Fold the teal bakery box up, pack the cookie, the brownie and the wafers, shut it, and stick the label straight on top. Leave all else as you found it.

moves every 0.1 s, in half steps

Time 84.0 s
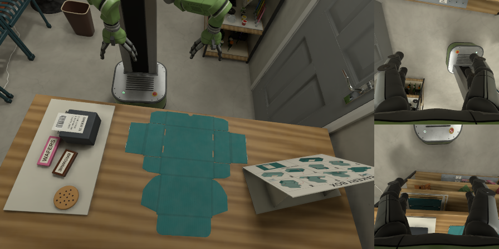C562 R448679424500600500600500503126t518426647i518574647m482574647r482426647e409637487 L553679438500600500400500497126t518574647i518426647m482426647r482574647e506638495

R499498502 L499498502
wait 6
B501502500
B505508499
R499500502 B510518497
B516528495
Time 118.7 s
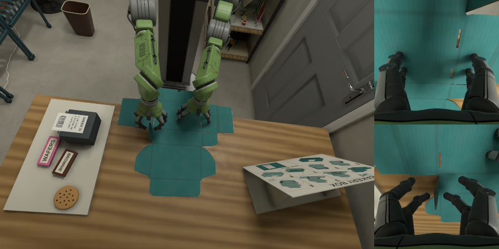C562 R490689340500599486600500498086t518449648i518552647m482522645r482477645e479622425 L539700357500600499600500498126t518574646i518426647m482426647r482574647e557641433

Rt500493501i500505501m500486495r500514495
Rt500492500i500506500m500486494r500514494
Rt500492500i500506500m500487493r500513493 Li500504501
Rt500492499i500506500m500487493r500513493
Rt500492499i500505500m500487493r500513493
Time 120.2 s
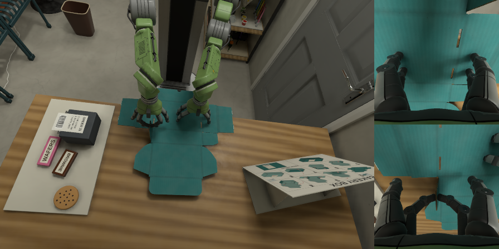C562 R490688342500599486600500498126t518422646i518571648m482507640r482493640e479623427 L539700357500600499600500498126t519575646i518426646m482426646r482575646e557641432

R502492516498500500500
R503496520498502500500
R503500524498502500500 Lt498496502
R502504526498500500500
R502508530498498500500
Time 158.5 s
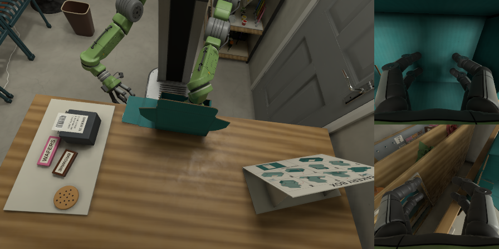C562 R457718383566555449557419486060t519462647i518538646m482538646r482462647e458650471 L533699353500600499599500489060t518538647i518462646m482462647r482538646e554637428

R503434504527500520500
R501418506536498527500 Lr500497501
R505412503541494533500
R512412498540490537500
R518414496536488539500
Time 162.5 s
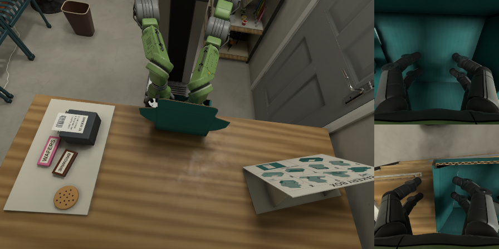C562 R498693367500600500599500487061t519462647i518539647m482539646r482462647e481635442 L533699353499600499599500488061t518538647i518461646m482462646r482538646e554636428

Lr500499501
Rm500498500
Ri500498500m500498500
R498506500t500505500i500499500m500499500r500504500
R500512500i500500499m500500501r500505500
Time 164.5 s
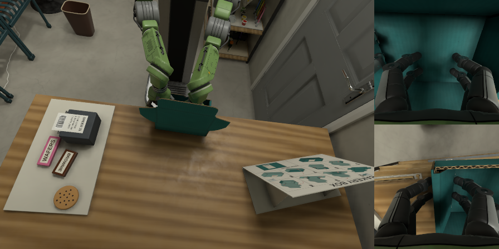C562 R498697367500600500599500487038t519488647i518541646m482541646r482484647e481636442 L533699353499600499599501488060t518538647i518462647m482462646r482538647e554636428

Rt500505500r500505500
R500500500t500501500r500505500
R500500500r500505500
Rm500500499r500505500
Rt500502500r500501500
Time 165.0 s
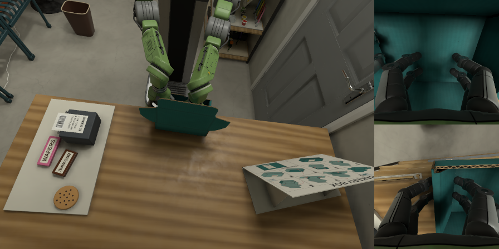C562 R498696367500600500599500487037t519489647i518542646m482542647r482489647e481636442 L533699353500600499599500488060t518538647i518462647m482462646r482538647e554636428

Rt500511495i500485499m500486498r500513494
Rt500521490i500469494m500469494r500527485
Rt500528483i500456486m500456487r500537474
Ri500467489m500467490
Ri500472490m500473491 Li500497501r500498501
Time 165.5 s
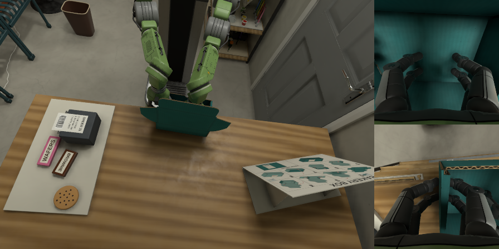C562 R497698367499600500599501487004t519500642i518520643m482520643r482500642e481636442 L533699353500600499599500488058t518538647i518465646m482462646r482541647e554636428

Rt500520488i500478491m500479492r500530480
Rt500521488 Li500494502r500495501
Rr500530480 Li500493502r500494501
Rt500518490i500479493m500481493r500527482 Li500492502
R510494497500500498500t500512494i500488497m500489497r500519489 Lr500493500
Rt500507497i500495499m500497500r500513494 Li500491501r500492500
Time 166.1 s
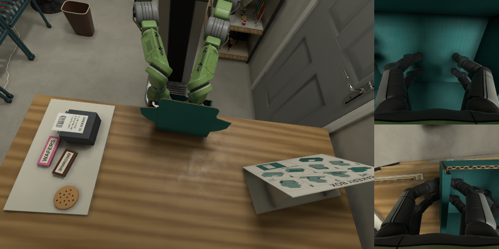C562 R497697367499600500599501487004t519501644i518521644m482521644r482501644e481636442 L533699353500600499599500488057t518538647i518465646m482462646r482541647e554636428

R510496497t500505498i500499500m500501501r500509496 Li500490501r500491500
Rt500503499i500502500m500503501r500506497 Li500489501
R510500497t500502499i500504501m500505501r500505498
Rt500501500i500505501m500506501r500503499 Li500489501r500491499
Rr500503499 Lr500490499
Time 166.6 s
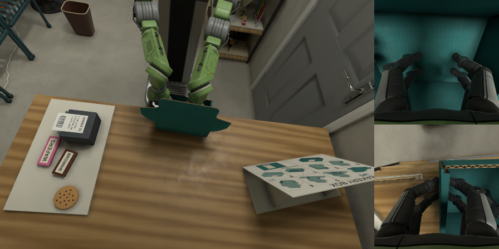C562 R497697367499600500599501487010t519499645i518525645m482526646r482499645e481636442 L534699353500600499599500488058t518538647i518464646m482462646r482540647e554636428

Rt499501499i500504500r500502498 Li500488501
Ri500503500m500502500r500503498 Li500488502
R506502499t499501499m500502500r500503499 Li500487502m500500501
Rr500502499 Lr500497500
Rt500501500i500499500m500499500r500501500 Li500487502
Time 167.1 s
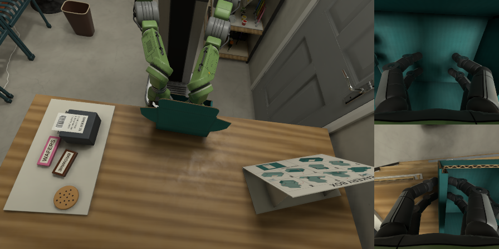C562 R497697367499600500599501487016t518497646i518529645m482530646r482497646e481636442 L534699353500600499599500488058t518538647i518464646m482462646r482533646e554636428

R504504499t501500500i500499500m500499500r500500499 Li500487502r500499501
Rt500499500i500501500m500501500r500499500 Lr500500501
R504502499t500499500i500502500m500502500r500499500 Li500487501r500501500
R506482499t500498500i500503500m500503500r500498500 Li500486501r500502500
R508456499t500494499i500506500m500505500r500494499 Lm500499500r500503501
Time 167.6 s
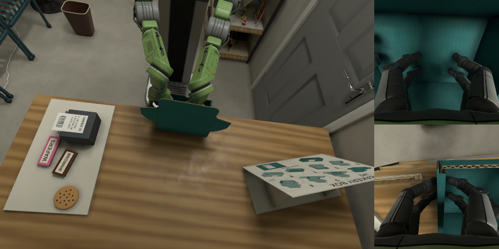C562 R498696367500600500599500487020t519494647i518530645m482530646r482494646e481636442 L534699353499600499599501488059t518538647i518463646m482462647r482533646e555636428

R510432499t500481499i500511501m500511501r500481500 Lr500504501
R508422497t500477498i500510501r500477499 Lm500499500r500505501
R497434490500502500500t500482500i500506501m500506501 Lr500506501
R483456482t500494500i500501500m500500499r500493500 Lr500507501
R470476476t500502501i500498500m500497500r500500501
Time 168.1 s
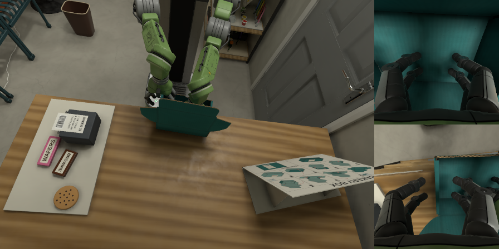C562 R498681365500600500599500486053t519471646i518540646m482540647r482471645e481628439 L534699353499600499599501488061t518538647i518461646m482462647r482534646e554636428

R466484473i500496500m500496500r500503501 Lr500508501
R475492479i500495500m500496500 Lr500508501
R489496491i500495500m500495500 Lr500509501
Ri500495500m500495500
Ri500495500m500495500 Li500490501
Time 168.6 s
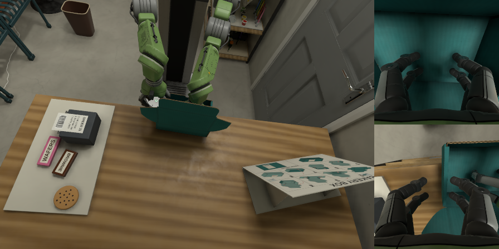C562 R493678361500600500599500486044t519474646i518534646m482534647r482474646e480626436 L533699353499600499599501488064t518538647i518459647m482462647r482538646e554636428

Ri500495500m500495500 Li500491501r500507501
Ri500495500m500495500 Lt500499500i500492501m500499500
R500504502i500495500m500495500
R497512505i500496500 Li500493502
R497516507 Li500494502r500507502
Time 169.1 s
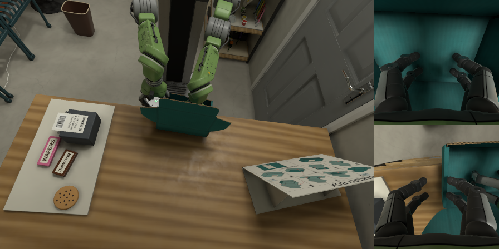C562 R493679361500600500599500486037t519474646i518527646m482527647r482474646e480627436 L533699353499600499599501488063t518538647i518459647m482462647r482538646e554636428

R499518504
R500518500 Li500494501
R498518500 Li500494501m500501500
R498524500 Li500495501r500506501
R496530503
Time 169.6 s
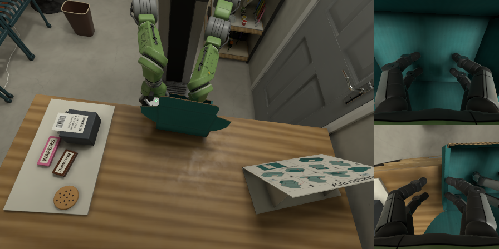C562 R493682361501600499599499487035t519474646i518525645m482525646r482474646e479628437 L533699353499600499599501488062t518538647i518460647m482462647r482538647e554636428

R496532503502500502500 Li500496501
R494530503i500501502
Ri500502503m500502502 Li500497501r500506500
hold
Ri500503504m500503503
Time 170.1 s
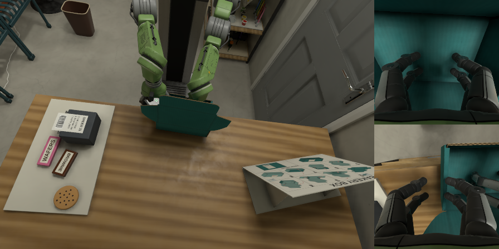C562 R494682361502600499599497487034t519474646i518524645m482524645r482474646e479629437 L533699353499600498599501489062t518538647i518460647m482462647r482539647e554636428

R494520503t500494500i500510504m500510503r500494500 Lt500495500i500503500m500505500r500496500
R494500503t500489500i500518503m500518502r500489500 Lt500489500i500510500m500511500r500489500
R495480507t500484500i500526502m500526501r500484500e503494504 L505508507t500488500i500512500m500512500r500488500
R496456515t500482500i500531499m500526499r500482500e501488510 L507482507502502498500t500488500i500512500m500512500r500488500e503502504
R496446527t500482500i500519498r500481500e499486518 L513450506i500512500m500511500r500488500e504496501
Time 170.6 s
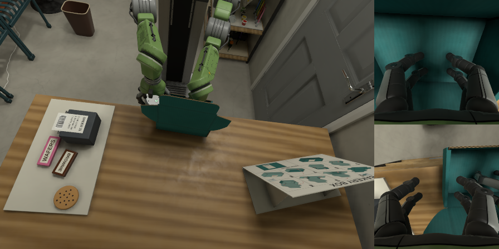C562 R492677363501600500599499487081t519455647i518552648m482550647r482457647e479627438 L534697353500600500599500488039t518524647i518469647m482475647r482529647e554636428

R493456537t500487500i500508498m500509499r500485500e498494512 L515412504500504500500t500495500i500512500m500505500r500488500e506478497
R493472535m500502500r500491500 L523402505t500496500i500507500m500504500r500495500
R495488523i500498500e497492510 L533416507500502500500i500506500m500502500r500495500e505478491
L553442507t500496499i500506498m500506498r500494498
L576468506t500487495i500520493m500519493r500480493
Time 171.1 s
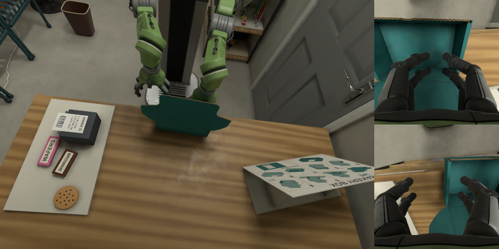C562 R491672368500600500599500487094t519446647i518555646m482555647r482445647e478626443 L543678354500600499599500487022t518518646i518480646m482482646r482519646e558632429

L584492506t500499500i500502500m500500501r500499500
L570510508t500503502m500496502
L548526509t500507502i500492503
L521544507t500503501m500495501
R498498502 L505556503
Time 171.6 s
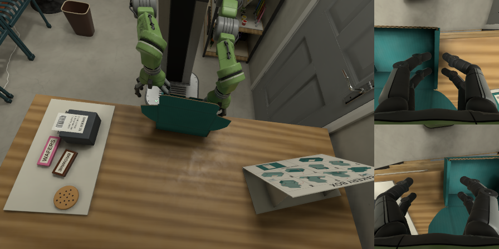C562 R491672368500600500599500487093t519445647i518555647m482555647r482445647e478626443 L556684356499600500599501487022t518519646i518481646m482482647r482519646e564635431

L498556500
L498544502
L500522502
hold
hold
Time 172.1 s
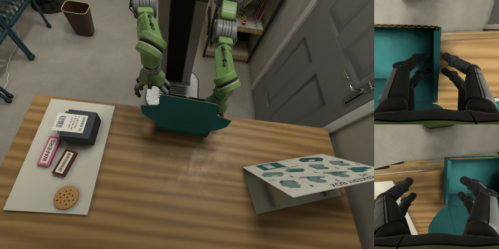C562 R491672368500600500599500487093t519445647i518555647m482555647r482445647e478626443 L556691355500600500599500486022t518519647i518481646m482481647r482519646e564639432

hold
L498498502
hold
R499500504
hold
hold
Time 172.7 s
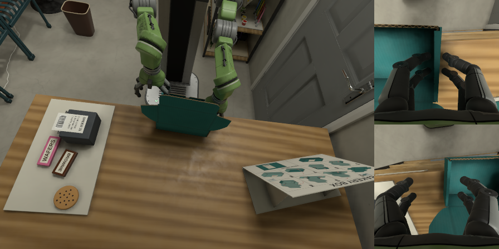C562 R491672368500600500599500487093t519445647i518555647m482555647r482445647e478626443 L556691355500600500599500487022t518519647i518481646m482481647r482519646e564639432

hold
Lt500495500i500505500m500505500r500495500
hold
Lt500495500m500506500
Lt500495500i500505500m500506500r500495500
Lt500496500i500505500r500495500
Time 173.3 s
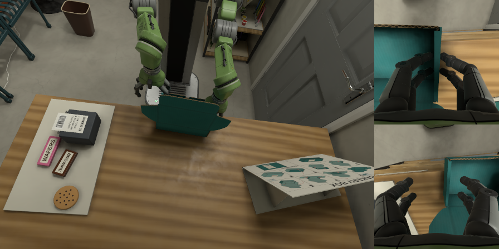C562 R491672368500600500599500487093t519445647i518555647m482555647r482445647e478626443 L556691355500600500599500487011t518513647i518486647m482487647r482514646e564639432

Lt500497499i500504499m500504499r500496499
Lt500493497i500510496m500511495r500490496
Lt500488494i500516492m500517491r500485492
Lt500489495i500515493m500516492r500486493
Lt500489495i500515493m500516493r500485493
Lt500488495i500516493m500517492r500484493
Lt500488494i500517492
hold
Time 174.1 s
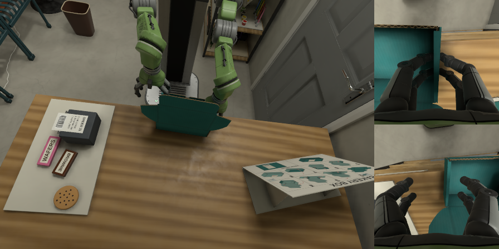C562 R491672368500600500599500487093t519445647i518555647m482555647r482445647e478626443 L556691355500600500599500486004t518510646i518490646m482490646r482510645e564639432

Lm500518492 B502499500
B508496500
B517492500
B526487499
B535482499
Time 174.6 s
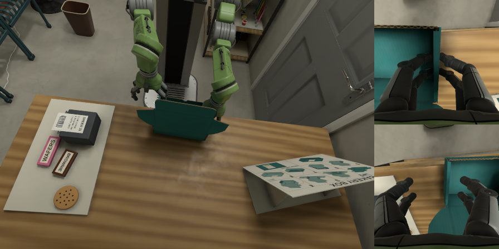C562 R487672362500600500599500486093t519445647i518555647m482555647r482445647e475626437 L552691349499600500599501486004t518510646i518490646m482490646r482510645e561639426

B543478499
B549475499
B551474499
B553473499
B553473499
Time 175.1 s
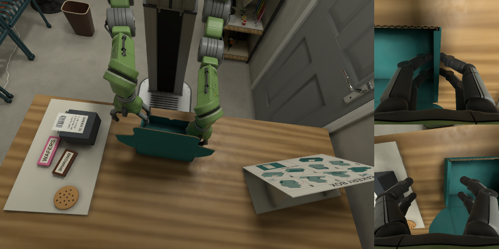C562 R472672336500600500599500486093t519445647i518555647m482555647r482445647e461626413 L536691323500600500599500486004t518510646i518490646m482490646r482510645e546639402

B552473498
B549475499
B543478499
B536481499
B528485499
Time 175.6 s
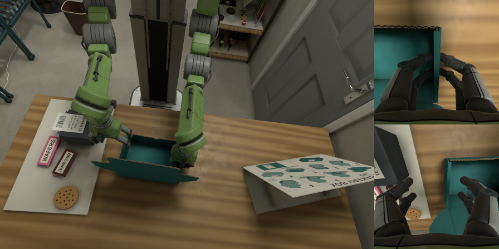C562 R458673314500600500599500486093t519445647i518555647m482555647r482445647e447626391 L522692301500600500599500486004t518510646i518490646m482490646r482510645e532639379

B520490500
B510496500
hold
hold
hold
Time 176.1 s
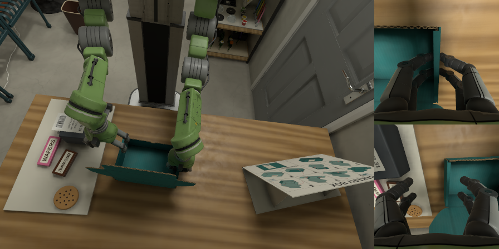C562 R456672311500600500599500486093t519445647i518555647m482555647r482445647e444626386 L521691298500600500599500486004t518510646i518490646m482490646r482510645e529639374

hold
hold
hold
hold
hold
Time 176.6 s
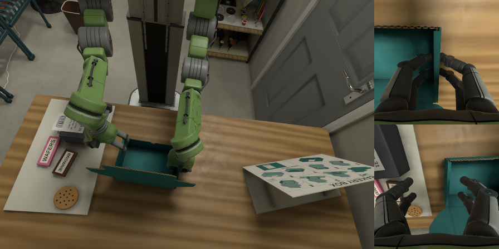C562 R456672311500600500599500486093t519445647i518555647m482555647r482445647e444626386 L521691297500600500599500486004t518510646i518490646m482490646r482510645e530639374

hold
hold
R500478502 Lt500492497i500512495m500512495r500489495
R498454500 Lt500498499i500503499m500503499r500497499
R498430500 Lt500501500i500499500m500499500r500501500
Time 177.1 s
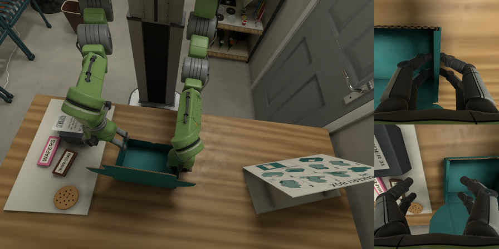C562 R456666311500600500599500486093t519445647i518555647m482555647r482445647e444623385 L521691298500600500599500486006t518511646i518489646m482489646r482511646e530639374

R498416502 L500494502t500501500i500498500m500499500r500501500
R501410504 L500472502t500502500i500498500m500498500r500502500
R501412504 L501446504t500502500i500498500m500498500r500502500
R501426504 L501426504498500500500t500507500i500493500m500492500r500507500
R498446502 L499418504496500501500t500509500i500491500m500490500r500509500
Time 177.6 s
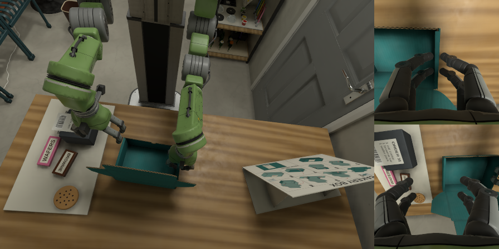C562 R456646311500600500599500486093t519445647i518555647m482555647r482445647e444609384 L521680298499600499599500486016t518516646i518484646m482484646r482516646e530635374

R498470502 L499406506488500502500t500508500
L500396512478500503500
L502390514472500502500t500502500
L502392514472500502500i500499500r500502500
L502410512476500504500
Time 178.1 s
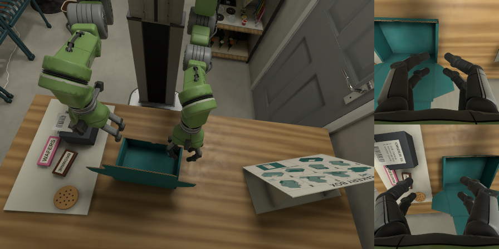C562 R456643311500600500599500486093t519445647i518555647m482555647r482445647e444605383 L521654299497597478599499486029t518523646i518478646m482477647r482522646e530630380

L501434508482500503500
L501464504
hold
hold
hold
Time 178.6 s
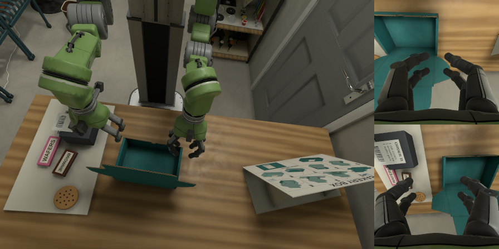C562 R456644311500600500599500486093t519445647i518555647m482555647r482445647e444606383 L521647300497596473599500486029t518523646i518478646m482477647r482523646e531628382

hold
hold
R501498504 L501498504
R501498504
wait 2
B501501500
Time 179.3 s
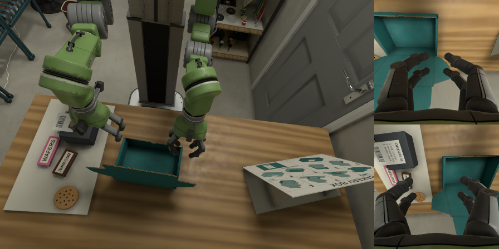C562 R456643311500600500599500486093t519445647i518555647m482555647r482445647e444605384 L521647300497596473599500486029t518523646i518478646m482477647r482523646e531628382

B506506500
R500498502 B514514501
B519518502
B516515502
hold
